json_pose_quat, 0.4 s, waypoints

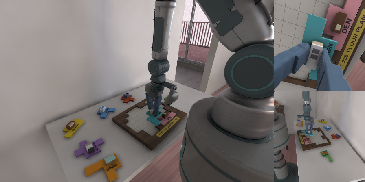R 351 -140 877, 0 0 -100, -97 25 0, 19. Base. Camera 141 442 1331, 43 -77 -48, -87 -49 0
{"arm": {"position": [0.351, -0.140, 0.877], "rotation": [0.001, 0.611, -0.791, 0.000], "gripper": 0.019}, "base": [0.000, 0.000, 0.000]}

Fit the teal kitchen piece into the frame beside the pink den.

{"arm": {"position": [0.351, -0.138, 0.873], "rotation": [0.001, 0.611, -0.791, -0.002], "gripper": 0.000}}
